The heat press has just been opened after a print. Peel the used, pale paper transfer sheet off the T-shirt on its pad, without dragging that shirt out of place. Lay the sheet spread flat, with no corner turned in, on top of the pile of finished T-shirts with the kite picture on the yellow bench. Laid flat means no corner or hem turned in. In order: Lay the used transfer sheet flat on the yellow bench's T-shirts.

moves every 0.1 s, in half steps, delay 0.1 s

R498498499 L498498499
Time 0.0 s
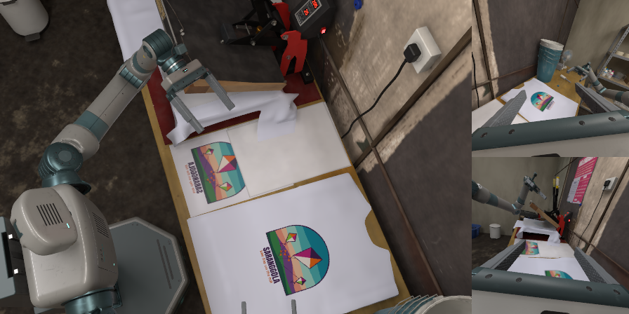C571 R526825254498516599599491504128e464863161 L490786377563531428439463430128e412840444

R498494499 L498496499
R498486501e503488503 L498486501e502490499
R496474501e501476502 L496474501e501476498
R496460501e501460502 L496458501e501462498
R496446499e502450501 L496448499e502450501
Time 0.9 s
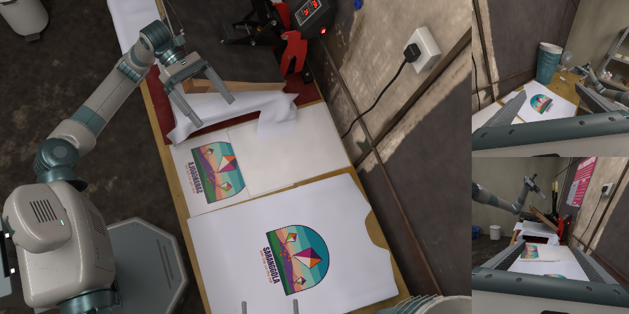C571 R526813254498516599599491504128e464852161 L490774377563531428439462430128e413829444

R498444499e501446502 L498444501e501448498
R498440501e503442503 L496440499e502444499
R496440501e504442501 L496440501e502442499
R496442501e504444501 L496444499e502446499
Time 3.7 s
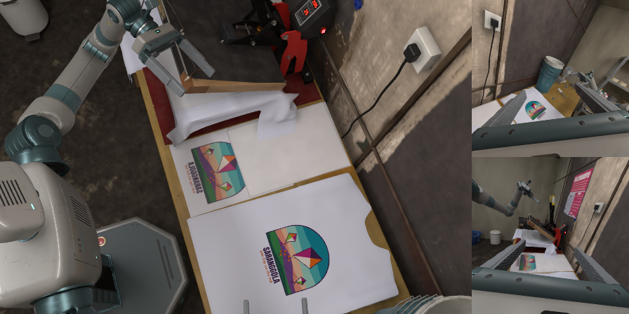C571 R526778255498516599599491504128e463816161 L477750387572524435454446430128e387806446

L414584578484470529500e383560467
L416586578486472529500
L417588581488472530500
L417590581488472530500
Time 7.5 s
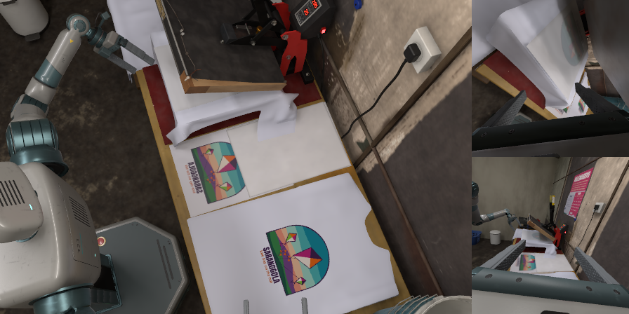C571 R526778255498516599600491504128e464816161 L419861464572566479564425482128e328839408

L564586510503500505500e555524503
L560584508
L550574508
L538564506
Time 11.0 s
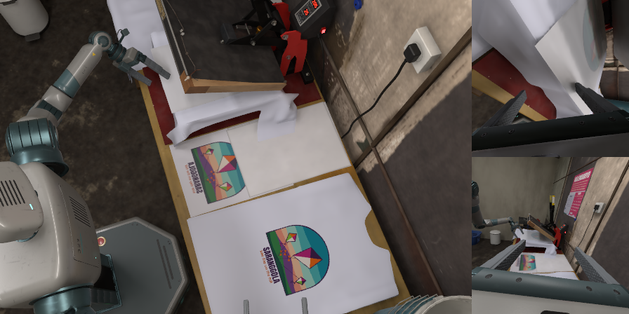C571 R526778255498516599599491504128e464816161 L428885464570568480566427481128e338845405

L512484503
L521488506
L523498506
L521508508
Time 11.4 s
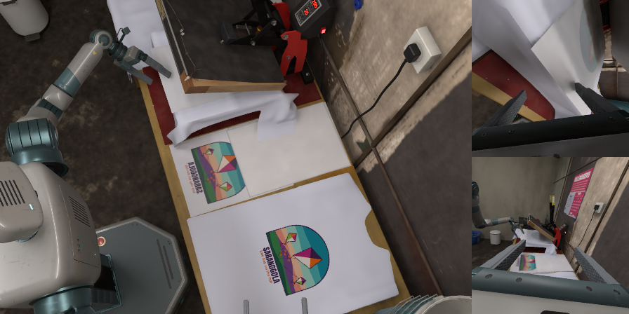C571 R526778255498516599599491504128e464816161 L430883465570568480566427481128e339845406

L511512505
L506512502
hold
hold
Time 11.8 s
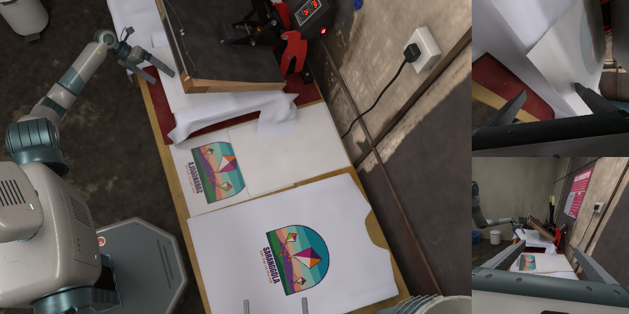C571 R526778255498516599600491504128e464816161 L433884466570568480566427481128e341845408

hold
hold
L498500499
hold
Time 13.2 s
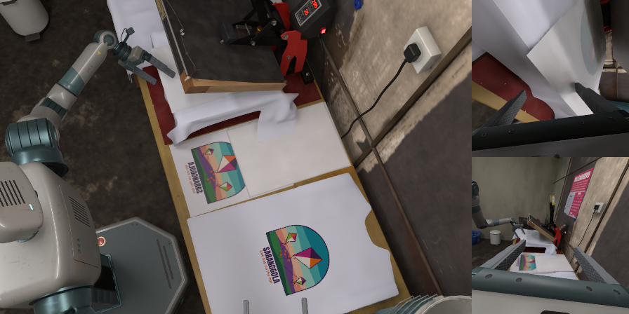C571 R526778255498516599600491504128e464816161 L433885466571568480565427481128e341845407

L485502494
L479502492
L477502492
hold
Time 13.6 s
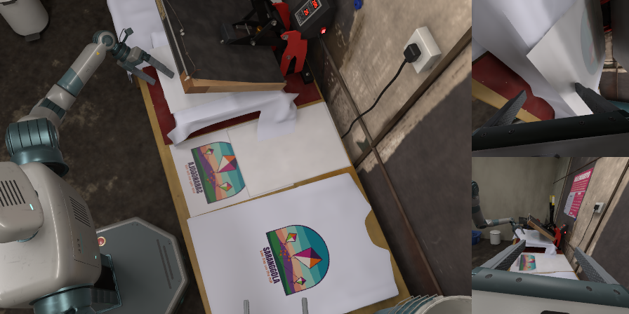C571 R526778255498516599600491504128e464816161 L431885465571568480565427481128e340845407

hold
hold
hold
hold
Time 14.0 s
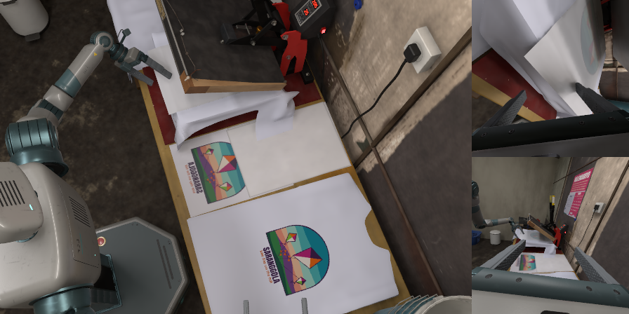C571 R526778255498516599599491504128e464816161 L430885465571568480565426481128e339845406

hold
hold
hold
hold
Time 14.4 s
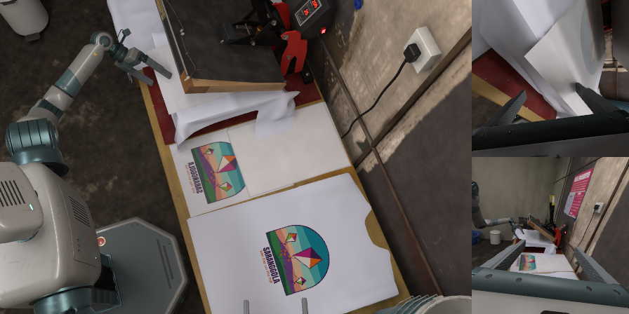C571 R526778255498516599599491504128e464816161 L430885465571568480565426481128e339845406

hold
hold
hold
hold
hold
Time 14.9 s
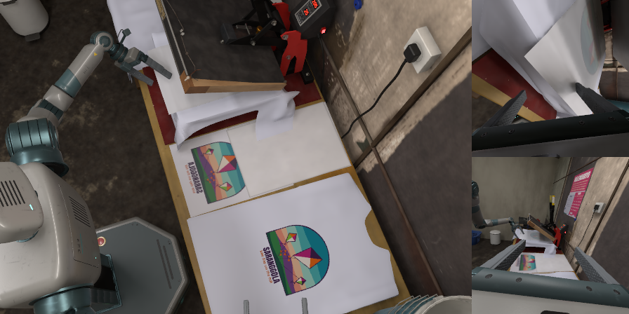C571 R526778255498516599600491504128e464816161 L430885465571568480565426481128e339845406

hold
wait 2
L496492499
L495484496499500502487
L487476488488496497500e497502497
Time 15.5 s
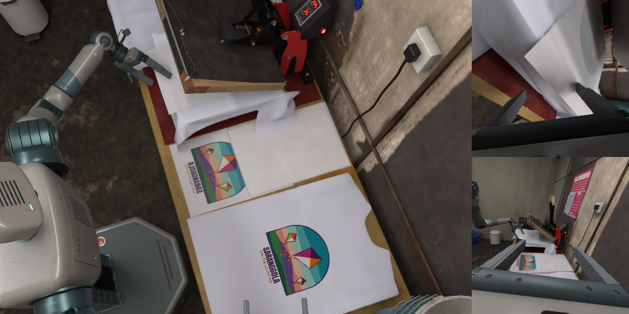C571 R526778255498516599600491504128e464816161 L430885465571568480565427481128e339845406

L479474478477492494474
L476474468468490487500
L476474466465490484475
L485470471468490481500
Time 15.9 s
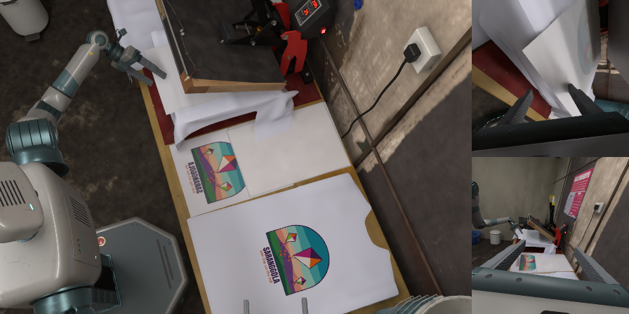C571 R526778255498516599600491504128e464816161 L427881462573563476563423491092e337846404

L494466478469490479476
L506466485473492478500
L514466494475494476480
L519468499485496481500
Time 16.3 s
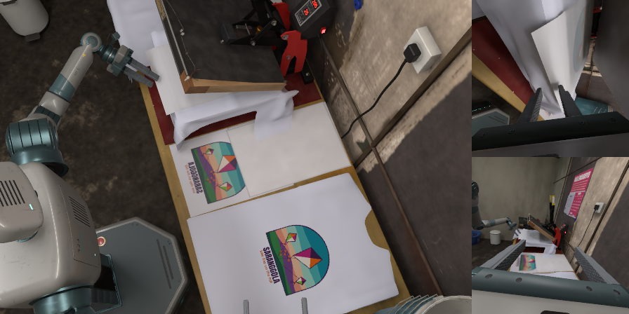C571 R526778255498516599599491504128e464816161 L426877458580551470556417507042e337848400

L520468503493498490486e522506502
L517470505
L515474506500500500495
L511480505
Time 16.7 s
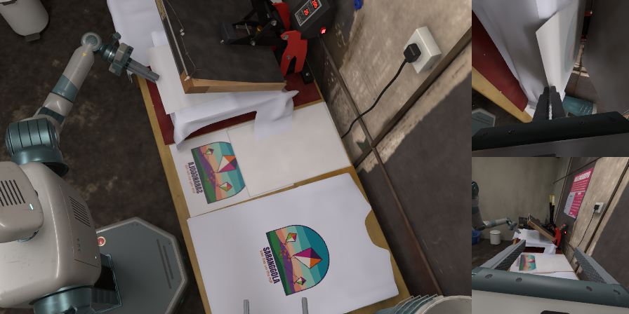C571 R526778255498516599600491504128e464816161 L429871458586541468547413516006e340849401

L506486502
L502490501
hold
L499488498
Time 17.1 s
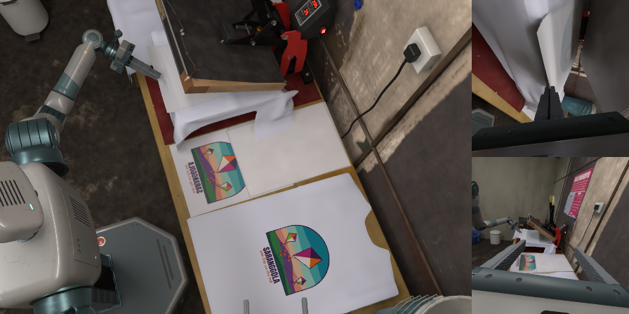C571 R526778255498516599599491504128e464816161 L431868459585541468548414516001e341849402

L497478495499500502500
L496462493
L496450493499500504500
L496442491497500503500
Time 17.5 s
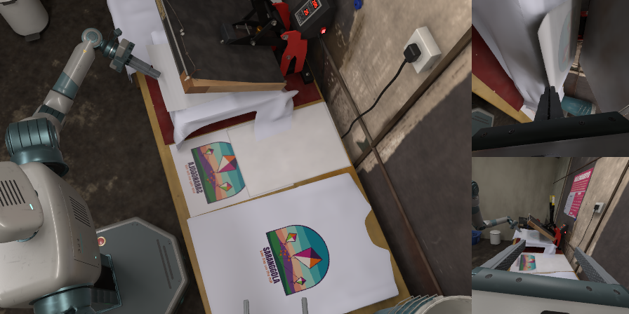C571 R526778255498516599600491504128e464816161 L431865458585542468548414516001e340848402

L496442491496500505500
L496450493e494490513
L495460495499500504500e497494510
L497474497
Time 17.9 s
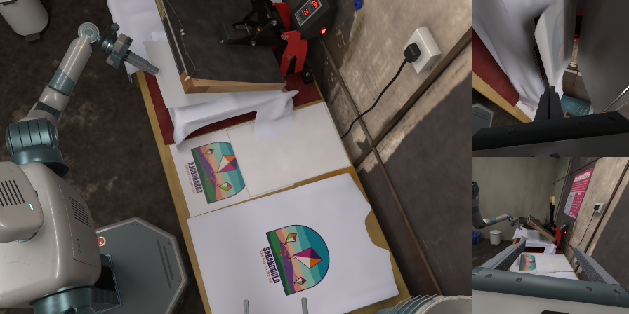C571 R526778255498516599599491504128e464816161 L430856457584544468551416517001e337846404

hold
hold
hold
hold
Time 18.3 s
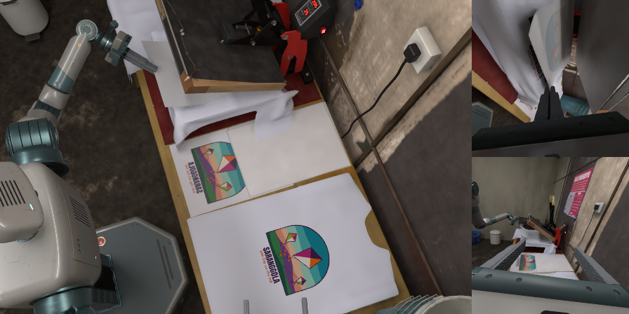C571 R526778255498516599600491504128e464816161 L430853457584545468551416517001e337845405

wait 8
L505484497500494500500
L514466494499490502500
L527438485499482502500
L536416475499480502500
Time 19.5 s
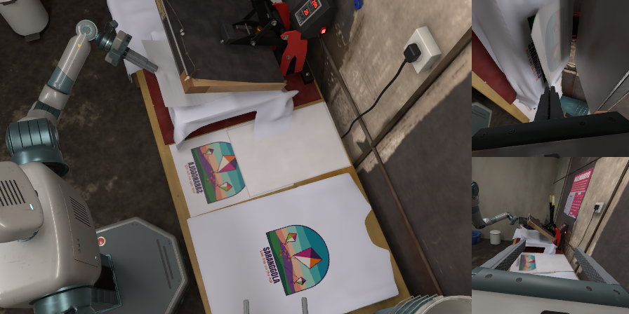C571 R526778255498516599599491504128e464816161 L431851456584545470551416519001e337846404

L538400454498482501500e504504495
L534392437498490499500
L528394416499504498500
L520402400501516496500
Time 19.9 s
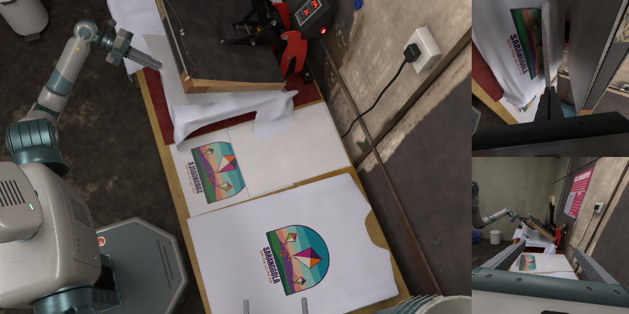C571 R526778255498516599599491504128e464816161 L437837450586546478551417524001e337846404

L514414383499530496500
L508426374499538496500
L504436368500546494500e517488528
L502446368500548494500e523492527
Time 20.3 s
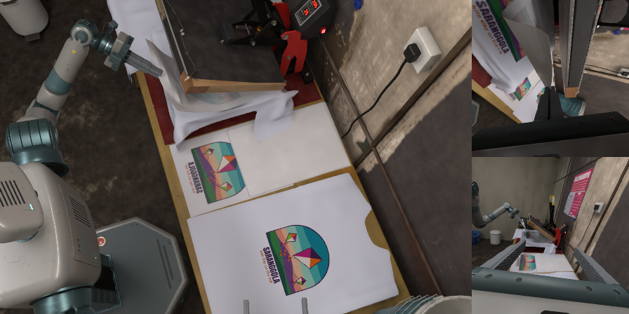C571 R526778255498516599599491504128e464816161 L441822432584545469552416518001e337844407

L504456368500550494500e530494527
L508462369500550494500e534492528
L510468370500550494500e540492528
L514472369500550494500e550494529
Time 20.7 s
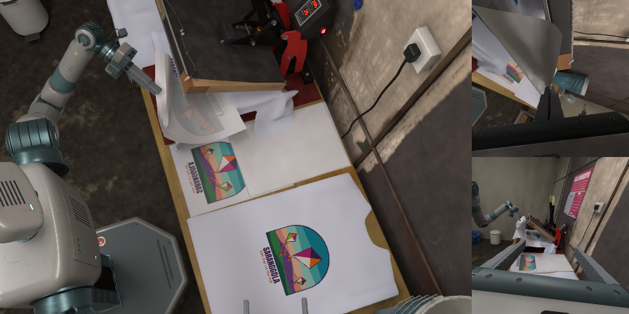C571 R526778255498516599600491504128e464816161 L442814411574543448552415503001e341842411

L518476368500550494500e562498530
L525478366498550493500e575500529
L533482366498548493500e588502527
L540484366498546493500e602504520
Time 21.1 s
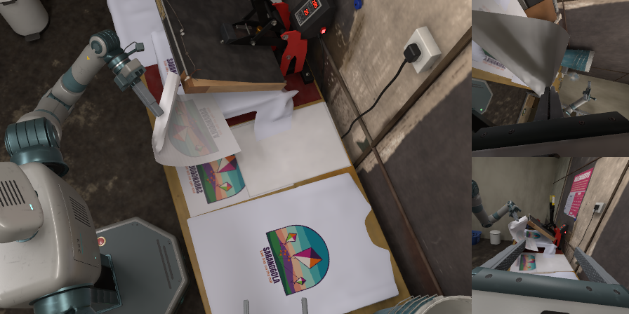C571 R526778255498516599599491504128e464816161 L445810389557541429549413489001e350842416

L547486368497542495500e617506514
L555488372497538495500e628508503
L564490377497534495500e637510493
L571490381499528496500e643510480
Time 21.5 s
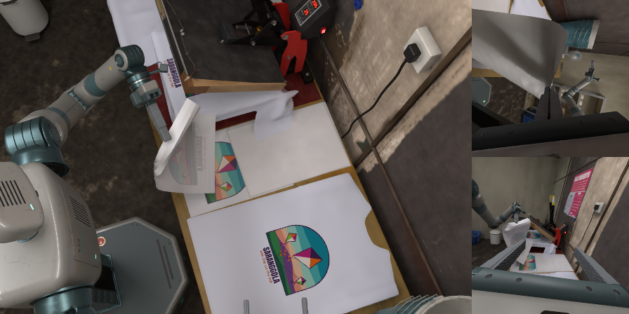C571 R526778255498516599600491504128e464816161 L453808367539539416542412479001e368843419

L577490387499524496500e646510468
L585492391499520498500e643508457
L591494397499516498500e639504448
L596494400499512498500e633500442
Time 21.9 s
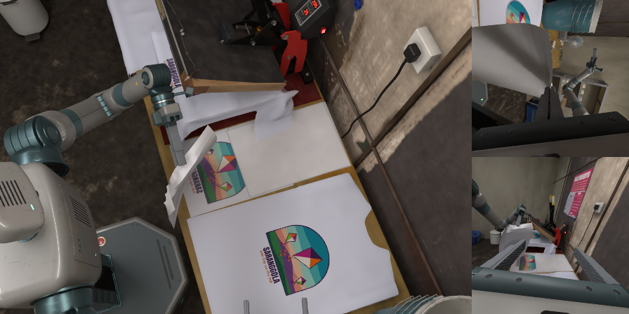C571 R526778255498516599600491504128e464816161 L465807347526537411537411474001e391844414

L601494406e626496438
L606496411501504498500e618492435
L611496417501500498500e610488435
L615496422500496500500e603482435
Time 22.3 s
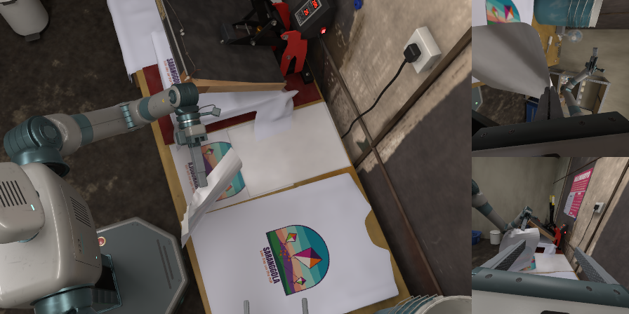C571 R527778254498516599600491504128e464816161 L482806331521537409535411472001e412844404

L620496428502492501500e595480435
L623496431502488501500
L626496436502486501500
L629498439502482501500
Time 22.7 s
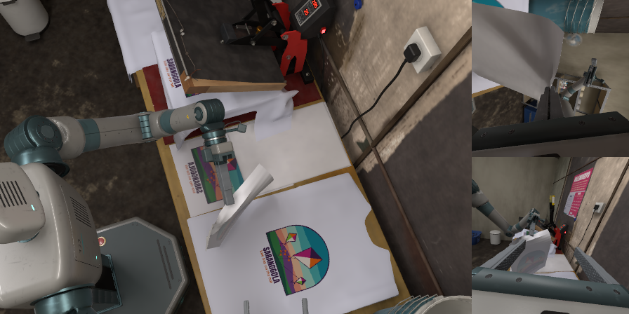C571 R527778254498516599600491504128e463816161 L501805318522537410536411473001e428841394

L632496444502480501500
L635496448502476501500
L636496451502474501500e570464436
L638496453504472501500e566462433
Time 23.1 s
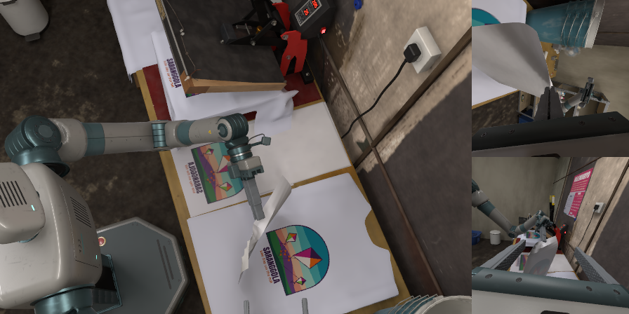C571 R527778254498516599600491504128e463816161 L523805308530538413540412476001e441836384

L637496457504472501500e564458433
L638496460504470501500
L639496464501468502500
L642494467501464502500
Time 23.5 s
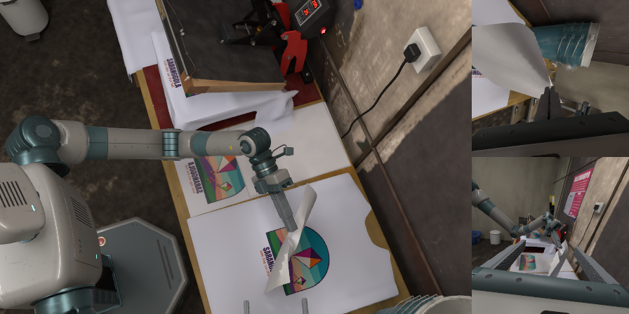C571 R527778254498516599600491504128e463816161 L546804300542540418544413481001e452829374

L642494469501464504500
L641494471503462503500
L634494475503462503500
L624494479503464503500
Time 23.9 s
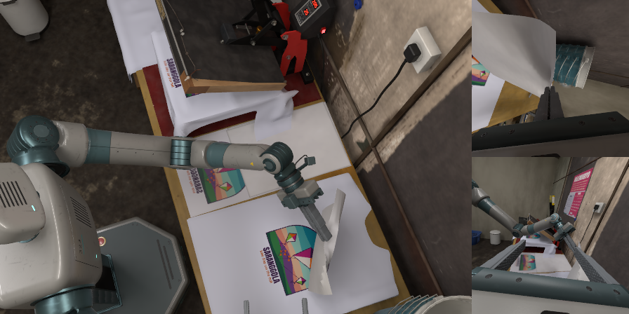C571 R527778254498516599600491504128e463816161 L569803294556541428550414489001e461819363

L600496484501470502500
L574498489501478502500e533444472
L540500497e521462491
hold
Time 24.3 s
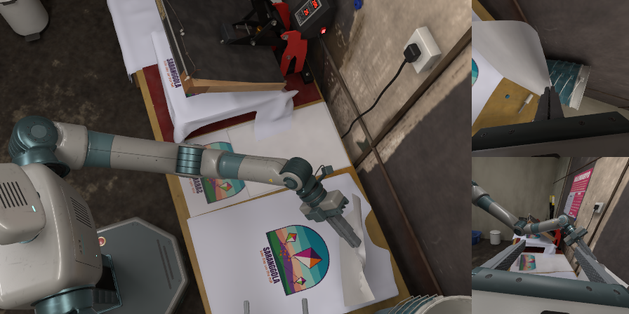C571 R527778254498516599600491504128e463816161 L588803291566543439552415497001e468809354

hold
hold
hold
L498498499
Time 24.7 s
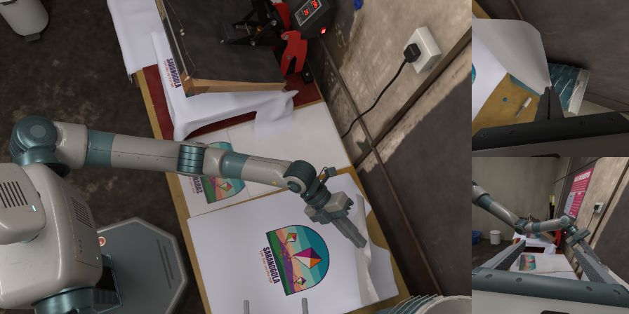C571 R526778255498516599599491504128e464816161 L590803291568543441553415498001e470807355

hold
hold
hold
hold
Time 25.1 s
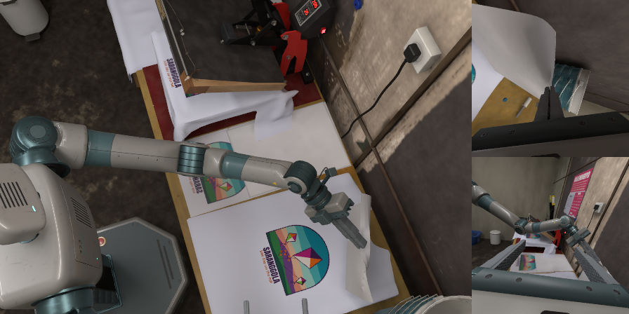C571 R527778254498516599600491504128e464816161 L591803291568543441553415498001e470807355

hold
L495496505
hold
L495496505
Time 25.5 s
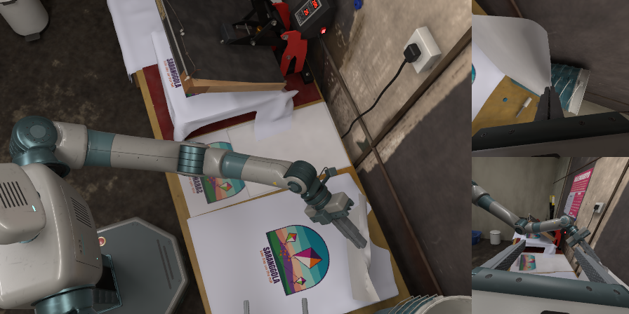C571 R526778254498516599600491504128e464816161 L591803291568543441553415498001e470807355

hold
hold
L496496501
hold
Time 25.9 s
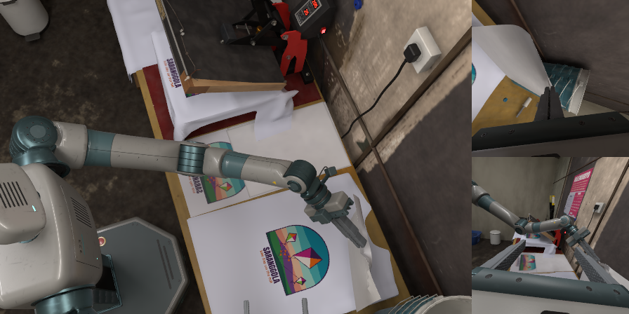C571 R526778254498516599600491504128e464816161 L590803291568543441553415498001e470807355

hold
hold
hold
hold
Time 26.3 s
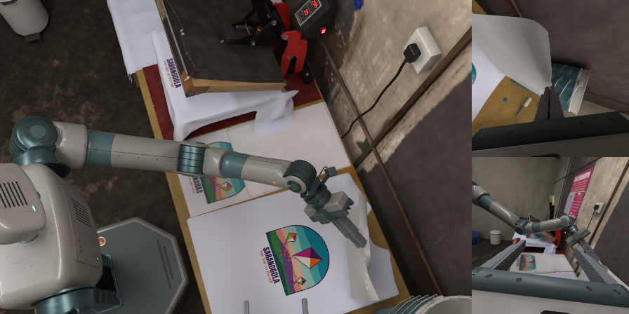C571 R526778254498516599600491504128e464816161 L590803291568543441553415498001e470807355

L489512501
L483528501
L468548503
L455558504
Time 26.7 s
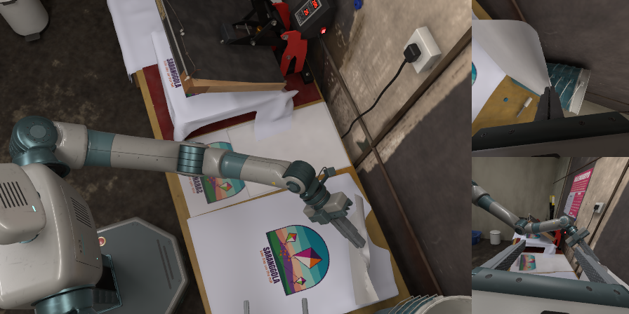C571 R527778254498516599600491504128e464816161 L590805291568543441553415498001e469808355

L437562503
L422562503
L410562502498500499500
L402562502
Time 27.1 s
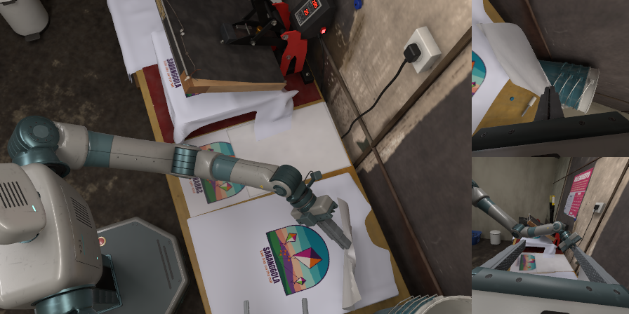C571 R527778254498516599600491504128e464816161 L581815291568543441553415498001e462820358

L398566502
L396568502
L395572504501500498500
L396572502
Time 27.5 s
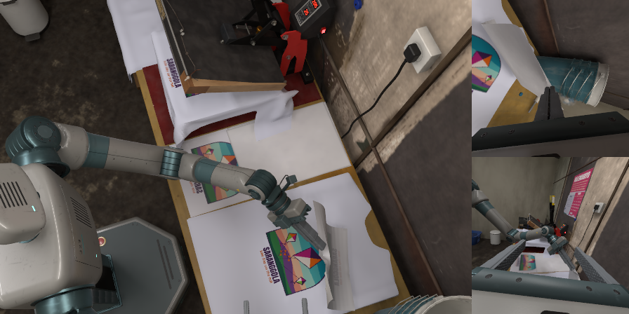C571 R526778254498516599599491504128e464816161 L565826292569543441552415499001e449836361

L398574502
L398576502499502498500
L399578503
L401582504
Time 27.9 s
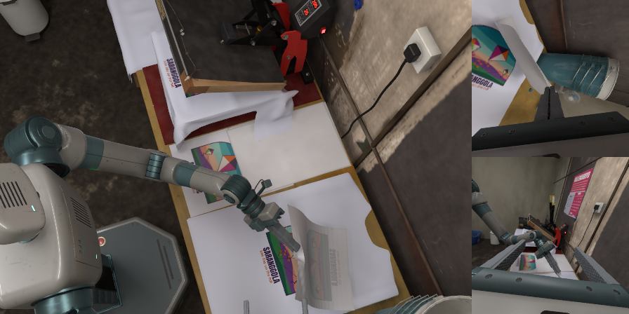C571 R526778254498516599600491504128e464816161 L550837292569542442551414499001e433849363

L401582504501500498500e396550515
L402584502501500498500e394544516
L406584503
L408588503499500498500
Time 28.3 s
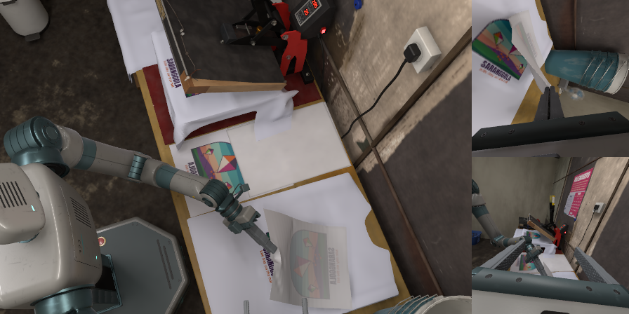C571 R526778254498516599600491504128e464816161 L532852293570541441550414499001e414858366

L412592502
L415596501499500498500e399524513
L420594503e406518517
L424596504499500496500e414512519
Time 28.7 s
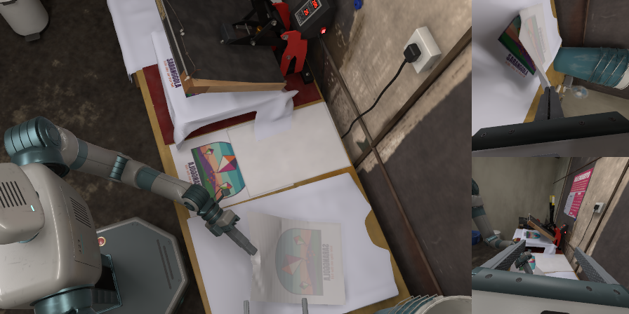C571 R526778254498516599600491504128e464816161 L517867293570540441549413499001e396864367

R498498501 L429594503e422508518
L435592503
L443586503
L451584503501500498500
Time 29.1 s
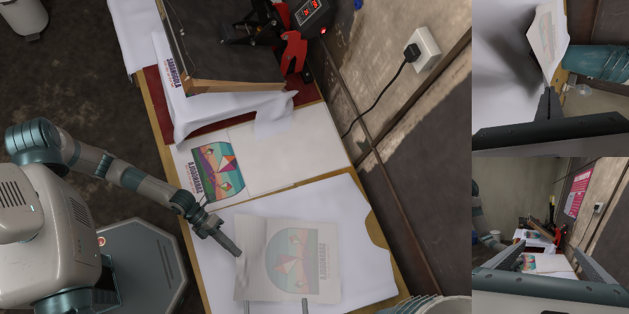C571 R526778254498516599600491504128e464816161 L506883293571539441548412499001e382865371

L460576501
L468568503e483496516
L475556501
L481546503
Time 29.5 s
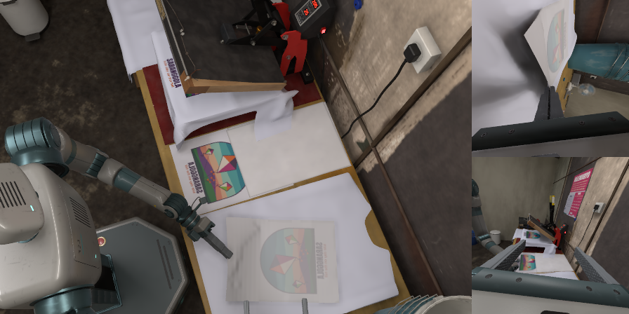C571 R526778254498516599600491504128e464816161 L499897293571539441547412499001e376865372

L487530501
hold
hold
hold
